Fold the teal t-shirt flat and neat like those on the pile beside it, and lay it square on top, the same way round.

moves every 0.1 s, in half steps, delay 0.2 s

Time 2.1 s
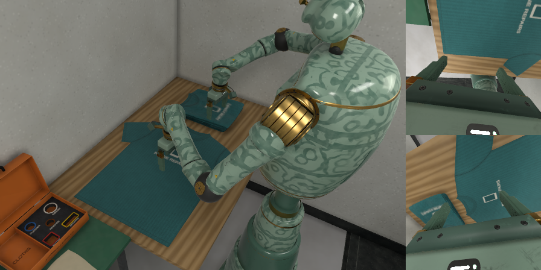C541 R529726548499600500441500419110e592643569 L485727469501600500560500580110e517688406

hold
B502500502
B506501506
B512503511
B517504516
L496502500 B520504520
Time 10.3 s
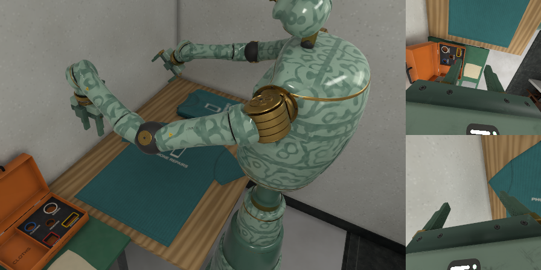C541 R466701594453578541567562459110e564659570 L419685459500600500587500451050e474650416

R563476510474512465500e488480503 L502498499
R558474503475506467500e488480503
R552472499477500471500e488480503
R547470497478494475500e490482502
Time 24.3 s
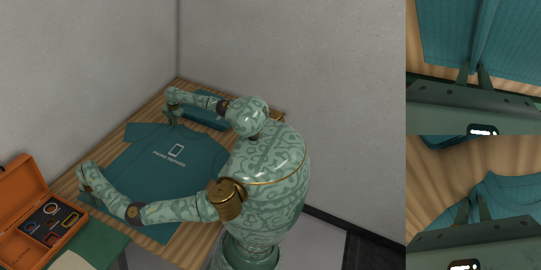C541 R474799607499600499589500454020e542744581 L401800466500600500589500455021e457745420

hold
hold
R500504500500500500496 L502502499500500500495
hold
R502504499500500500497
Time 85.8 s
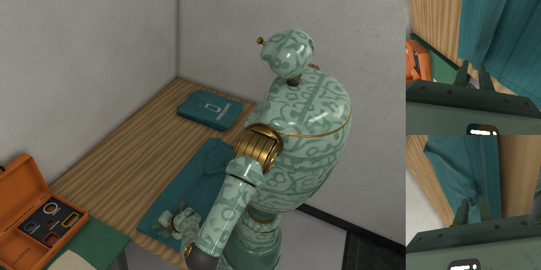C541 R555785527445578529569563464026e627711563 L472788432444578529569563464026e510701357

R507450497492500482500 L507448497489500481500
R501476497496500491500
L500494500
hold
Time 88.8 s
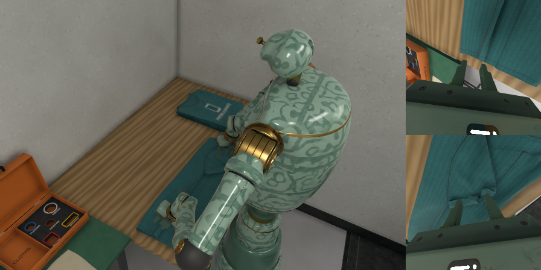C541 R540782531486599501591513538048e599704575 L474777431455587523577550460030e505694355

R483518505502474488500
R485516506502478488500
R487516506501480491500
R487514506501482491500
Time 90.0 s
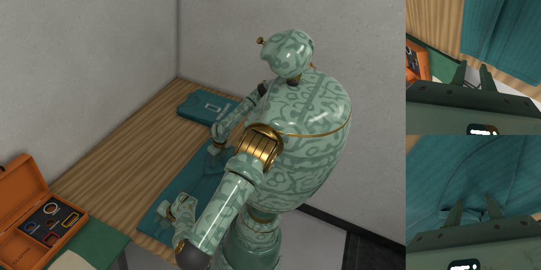C541 R536796532500600500577500564048e588707570 L474777431455587523577550460030e505694355

R523500483
R522500484
R520500485
R521500482
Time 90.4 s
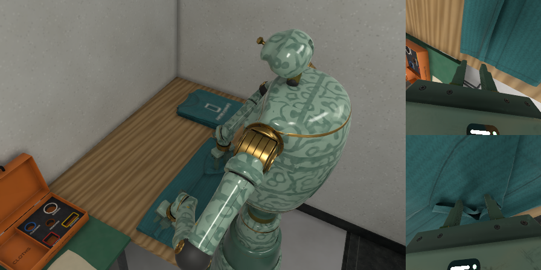C541 R540796529500600501577500564048e590708570 L474777431455587523577550460030e505694355

R523500482
R523500482
R522500484
R522500484
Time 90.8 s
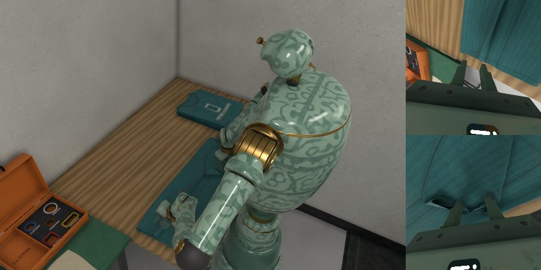C541 R545796525500600501577500564048e592709569 L474777431455587523577550460030e505694355

R523500483
R522500484
R521500482
R523502482
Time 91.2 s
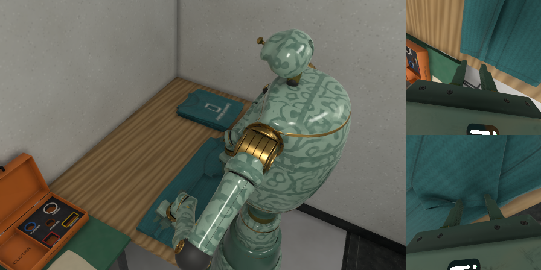C541 R549796521499600500577500564048e595710569 L474777431455587523577550460030e505694355

R522500484
R522500484
R523500483
R521500482
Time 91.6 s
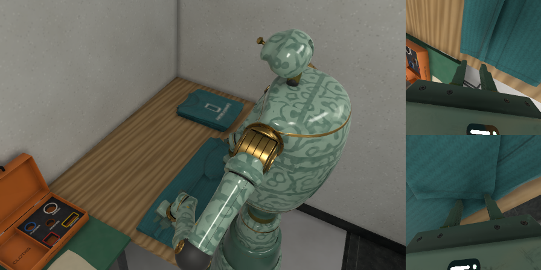C541 R554796518500600500577500564048e597711568 L474777431455587523577550460030e505694355

R520498485
R518492486
R514484487
R505472491
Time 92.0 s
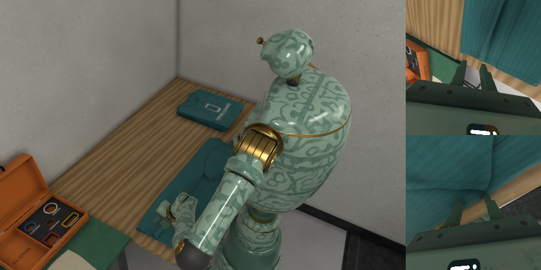C541 R558795514499600500577500564048e599712567 L474777431455587523577550460030e505694355

R495458493
R480446498
R470442500
R459440500
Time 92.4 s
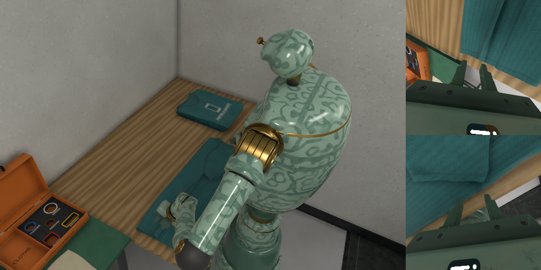C541 R557787513499600500577500564048e598711569 L474777431455587523577550460030e505694355

R456446499
R470466500
hold
hold
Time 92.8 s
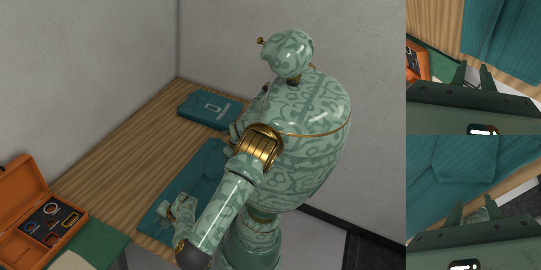C541 R549776513499600500577500564048e592708570 L474777431455587523577550460030e505694355

hold
hold
L499500503 B500500501
L500500504500502500500 B500500503
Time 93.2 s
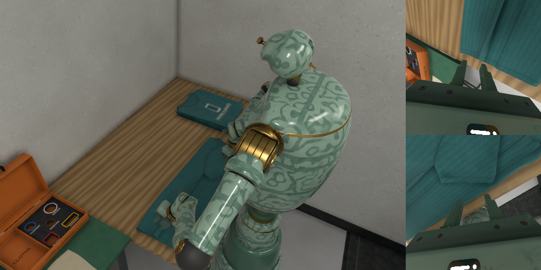C541 R549776513499600500577500564048e592708570 L474777431455587523577550460030e505694355

L501498506 B500501504
L501498508500502500500 B501501505
L499500509500502500500 B501501506
L498500512500502500500 B500501507
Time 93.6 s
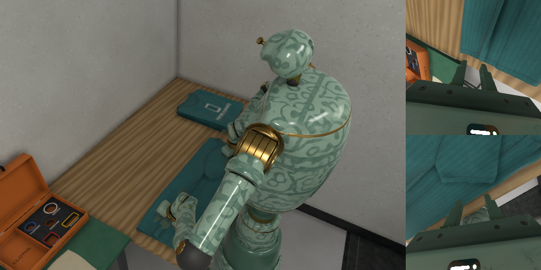C541 R548776512499600501576500565048e590708570 L474776431455586523577550460030e506695355

L499500513500504500500 B500501508
L500500517500504500500 B500501509
L498500518500504500500 B500501510
L497498520500504500500 B501502512
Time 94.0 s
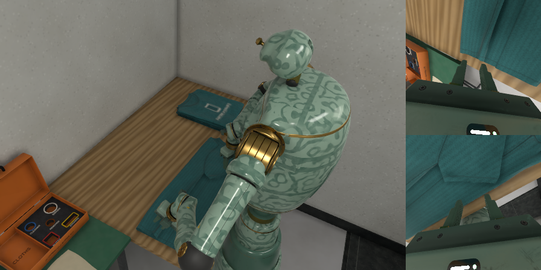C541 R547776511499600500574500567048e587708570 L474777431455587523577550460030e508696354

L497498520500504500500 B501502513
L498500522500506500500 B501502514
L499500526500506500500 B500502515
L498498526500506500500 B500502515
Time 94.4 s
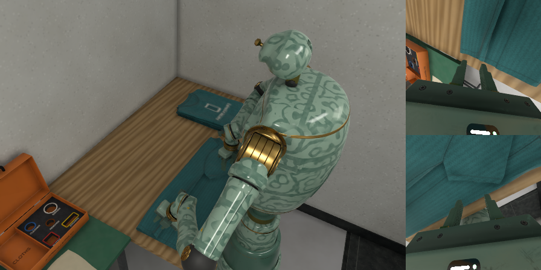C541 R544776509499600500572500570048e582708570 L474777431455587523577550460030e510699353

L499498528500506500500 B501502516
L497500530500508500500 B501503518
L497500532500508500500 B501503519
L498498530500508500500 B501502519
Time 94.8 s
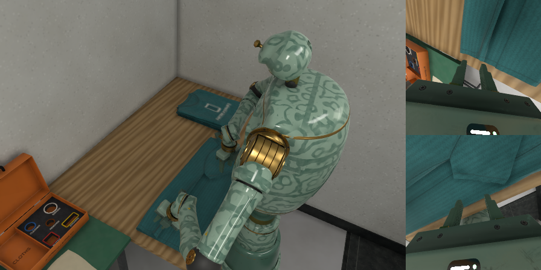C541 R541776507499600500568500573048e576708569 L474777431456587523577550460030e513702353

L499498534500508500500 B501503519
L499500535500508500500 B501503520
L496500536502508500500 B500503521
L496500536500508500500 B500503522
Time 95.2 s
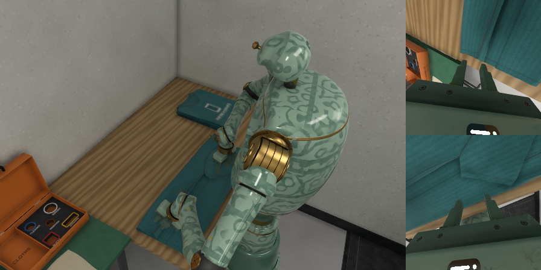C541 R537776503499600500564500577048e568708567 L474777431456587523577550460030e517705353

L498498537500510500500 B501503523
L497498539500510500500 B501503523
L497500539500508500500 B501503523
L498498539500508500500 B501503523
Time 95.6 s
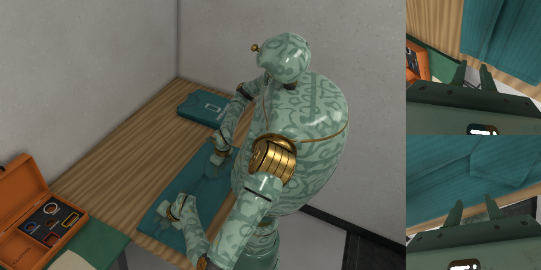C541 R533776499499600500558500581048e560708565 L474777431456587523577550460030e521708353

L497498541500510500500 B501504524
L497498541500510500500 B501504524
L498500540500510500500 B501503525
L497500540500510500500 B501503525
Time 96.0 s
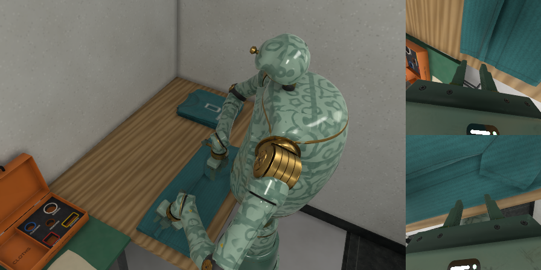C541 R529776494499600500552500585048e551708562 L474776431456587523577550460030e524710353

L497498544502510500500 B501504525
L498500542502510500500 B501504525
L497500540500510500500 B501503525
L496498542500510500500 B501503524
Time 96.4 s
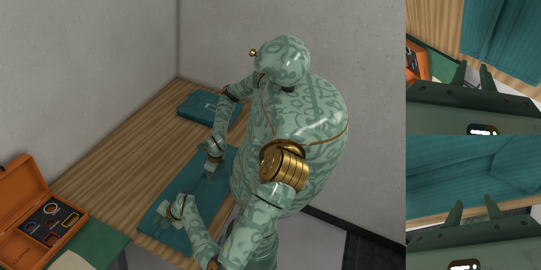C541 R526776489499600500545500589048e542708559 L474777431456587523577550460030e528713354

L497498542500510500500e480504526 B501504524
L497498540500510500500e479502525 B501504524
L498500540500508500500e483504527 B501503525
L497498540500508500500e486506527 B501503524
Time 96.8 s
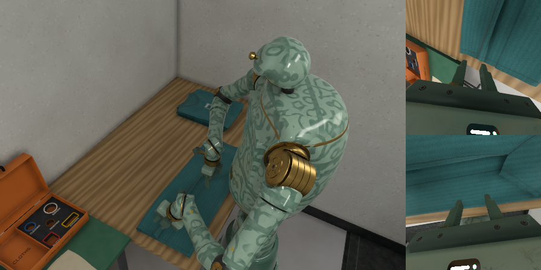C541 R522776484499600500539500592048e534708554 L474777431456587523577550460030e530714355

L498498540500510500500e486506525 B501503523
L498500540500510500500 B501503523
L497500538500508500500 B501503523
L497498536500508500500 B501503522
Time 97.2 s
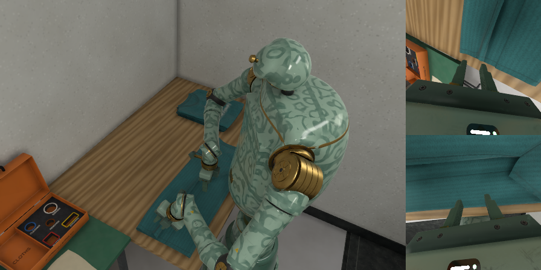C541 R520776479499600500532500595048e526708550 L474777431456587523577550460030e533715356

L498498536500508500500 B501503521
L498498536500508500500 B500503520
L497500534500508500500 B500503520
L497500532502508500500 B501503520
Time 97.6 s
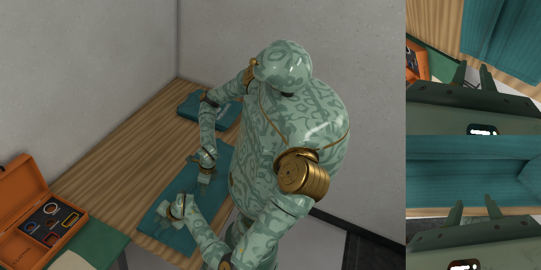C541 R518776474499600500526500597048e519708545 L474777431456587522577549460030e536716358

L497498530502508500500 B501503519
L497498528500508500500 B501503518
L499500529500508500500 B501502517
L499500527500506500500 B501502516
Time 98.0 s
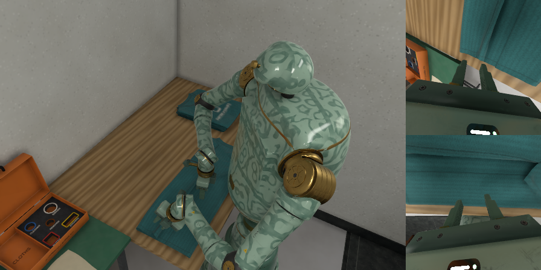C541 R516776469499600500520500598048e513708540 L474777430456587523577550461030e538716359

L499498525500504500500 B500502515
L497498524500506500500 B500502514
L497498522499506502500 B501502513
L500498521500504500500 B501502512
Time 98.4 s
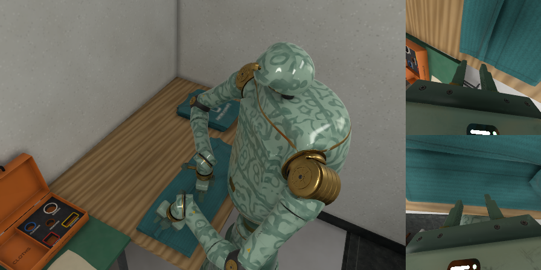C541 R515776465499600500515500599048e509708536 L474777430456587523577550461030e540716360

L500500519500504500500 B500502511
L499500516500504500500 B500501510
L499500515500504500500 B500501508
L500500513 B500501507
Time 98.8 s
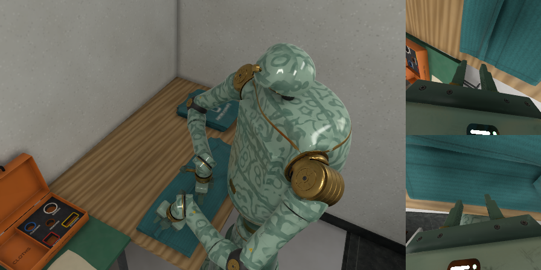C541 R514776462499600500512500599048e506708533 L474777430455587522577550461030e541716361

L500498511500502500500 B501501507
L501498509500502500500 B501501505
L500500506 B500501504
L500500504
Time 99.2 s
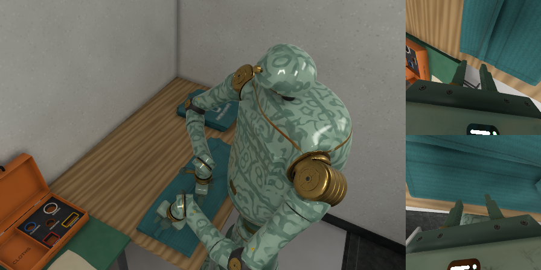C541 R514776461499600500510500599048e504708531 L474776430455587522577550461030e542716361

L501498503500502500500 B500500501
hold
hold
hold
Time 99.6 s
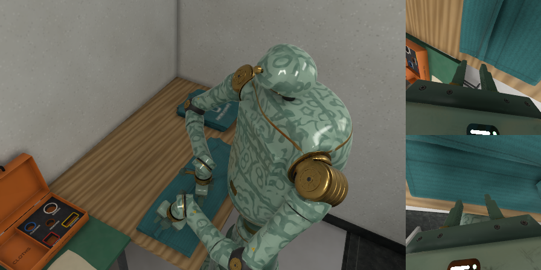C541 R514776460499600500510500600048e504708531 L474776430456587522577550460030e542716361

R493502497500502500494 L505502498501494498512
R483504493500504500500 L508504497501486496500
R478504491500504500500 L509506495502482494500
R478504491500504500500 L511506494503480493500
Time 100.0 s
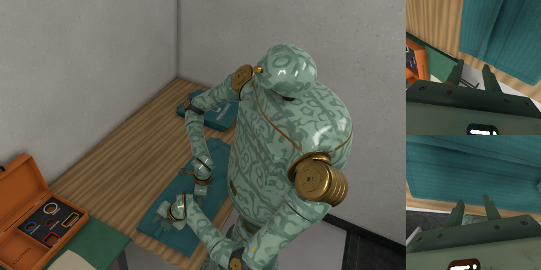C541 R512776460499600500511500599042e503708530 L475777430456587521580549464042e543717362

R477506489500506500500 L511506494503478493500
R473508487500506500500 L513508494501478492500
R468506488500506500500 L514508492502476490500
R466506489500506500500 L514508491504472491500
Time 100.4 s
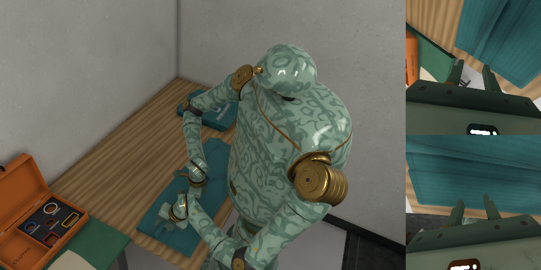C541 R506778457500600500515500599042e502708528 L477779429458589516587545479042e545719364

R466508487500508500500 L516510491504472491500
R465510486499508502500 L516510491502470490500
R461508485499508502500 L516510491503468488500
R461508485498508499500 L516510491504468489500
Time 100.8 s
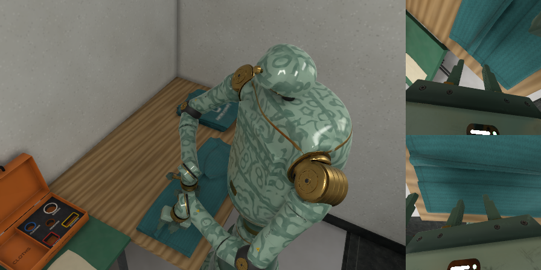C541 R499780455499600500520500598042e500708525 L481781427462592509593538499042e549722367

R459510484500508500500 L519510490504468489500
R459510484500508500500 L521512491503468488500
R459508484500508500500 L519512490503466488500
R458510486499508502500 L521510491503466486500
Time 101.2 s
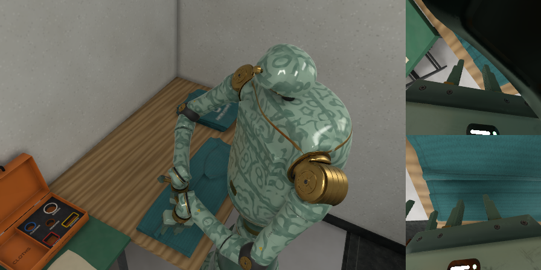C541 R490782451500600500526500597042e498708520 L484783425469595504593529523042e552724371

R459510484499508502500 L521510491505466487500
R459510484500510500500 L521512491504466489500
R459508484500510500500 L518510492503466488500
R460508487499508502500 L518510492503468488500
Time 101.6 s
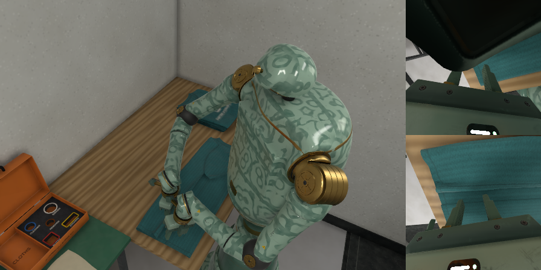C541 R481785448500600500533500595042e496708515 L489786423478598500586519548042e555726375

R463508485499508502500 L518510492503470488500
R463508485500508500500 L519510495504470489500
R465508486500506500500 L517508494504470491500
R466508487499506502500 L516508493502472490500
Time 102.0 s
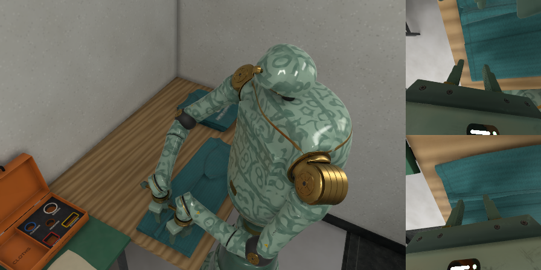C541 R472787445500600501539499592042e495708509 L493788421487599499573510567042e558728379

R468506488499506502500 L515506495502474490500
R470506488499506502500 L515506495503478493500e505502504
R474506490500506500500 L513506494503480493500
R476504491500506500500 L512506496503480493500
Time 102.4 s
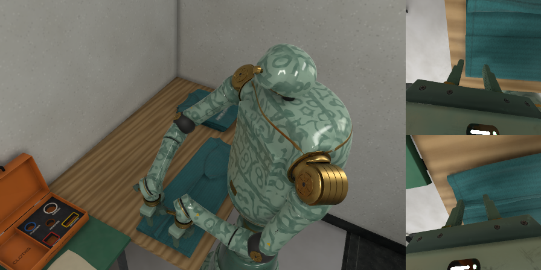C541 R465789442500600500543500590042e494708503 L496790420494600499559504581042e560728381

R478504491499504502500 L511506498502482494500
R481504495499504502500 L510504497500484494500
R491502496
L502500501500498500500
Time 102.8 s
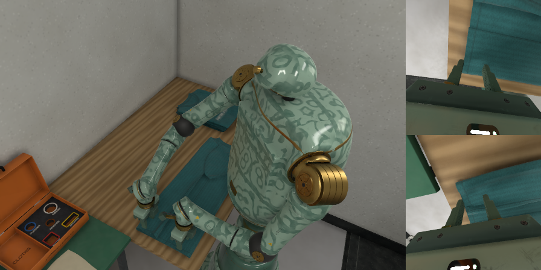C541 R460790440500600500546500589042e493707498 L498791419500600500547500588042e561729383

hold
hold
hold
hold
R500504500 L500504500
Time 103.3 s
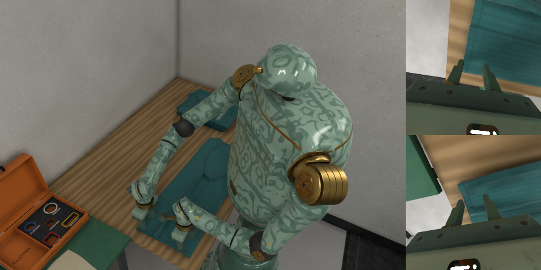C541 R460790440500600500546500589042e493707498 L499791419500600500546500589042e561729383

R501510498 L500510500
R501514498 L502514501
R501516498 L502516501
R500518500 L502516501
R500520500 L502518501
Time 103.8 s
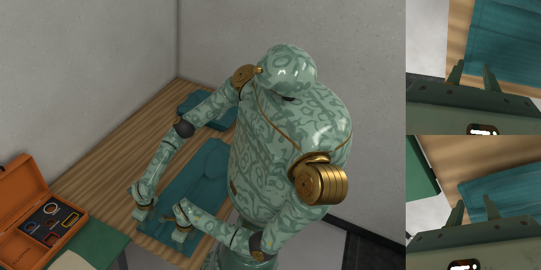C541 R460792440500600500546500589042e494708496 L499794419500600500546500589042e560729383

R500520500 L502518501
R501518498 L502516501
R503514499 L501512503
R502512501 L502510501
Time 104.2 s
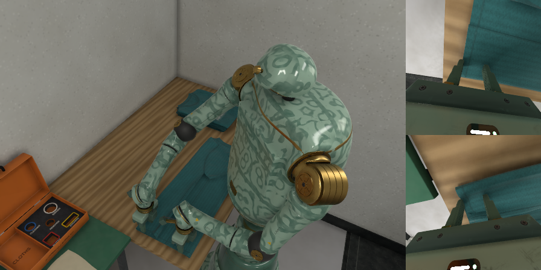C541 R459797440500600500546500589042e496709493 L499798419500600499546500589042e560729383

L502506501
hold
hold
R504504501501500498495 L501504503501500498496
